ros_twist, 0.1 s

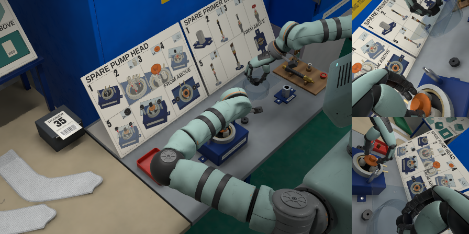R 496 -199 162, 0 0 -100, 77 64 0, 14, tips 12 25 104, 20 51 105, 5 52 105. L 478 -9 111, 0 0 -100, -91 42 0, 26, tips 12 -20 104, 20 -58 105, 5 -59 105. Base. Camera -151 780 1160, 51 -48 -71, -70 -71 -3

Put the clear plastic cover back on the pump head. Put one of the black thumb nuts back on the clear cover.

right_twist: {linear: {x: 0.000, y: 0.000, z: 0.000}, angular: {x: 0.00, y: 0.00, z: 0.00}}
right_gripper: {position: 0.000}
right_thumb: {thumb_x: 0.000, thumb_y: 0.000, thumb_z: 0.000}
right_index: {index_x: 0.000, index_y: 0.000, index_z: 0.000}
right_middle: {middle_x: 0.000, middle_y: 0.000, middle_z: 0.000}
left_twist: {linear: {x: -0.002, y: 0.041, z: 0.074}, angular: {x: 0.00, y: 0.01, z: -0.13}}
left_gripper: {position: 0.033}
left_thumb: {thumb_x: 0.000, thumb_y: 0.000, thumb_z: 0.000}
left_index: {index_x: 0.000, index_y: 0.000, index_z: 0.000}
left_middle: {middle_x: 0.000, middle_y: 0.000, middle_z: 0.000}
cmd_vel: {linear: {x: 0.000, y: 0.000}, angular: {z: 0.00}}
